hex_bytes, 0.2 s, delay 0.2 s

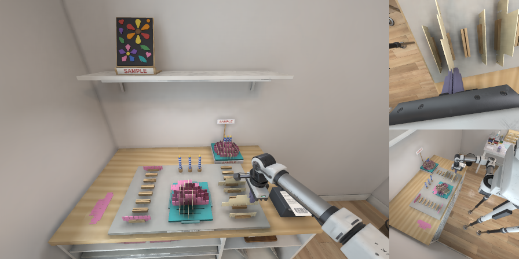R 264 574 365, 2 100 0, -3 0 100, 0. Base. Camera 656, 0 49 87, 100 0 0

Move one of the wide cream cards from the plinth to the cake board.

7FB8077F4800800800FFF800800800
